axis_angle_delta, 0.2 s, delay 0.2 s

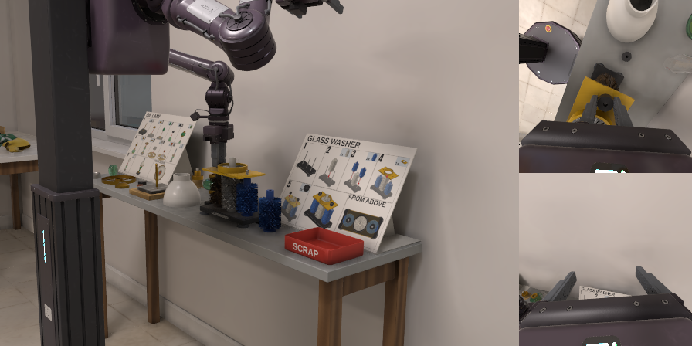R 473 -281 1358, 92 23 -32, 26 -96 5, 110. L 444 127 909, 0 0 -100, 93 36 0, 28. Base. Camera -641 -1403 1221, 62 76 -18, 77 -63 1

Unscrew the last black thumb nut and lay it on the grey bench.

right position: 0.0 0.0 0.0; rotation: -0.86 -0.51 -0.06 0.1
left position: 0.1 -0.1 -0.1; rotation: 0.01 0.00 1.00 15.0; gripper: 1.8
base: 0.0 0.0 0.0
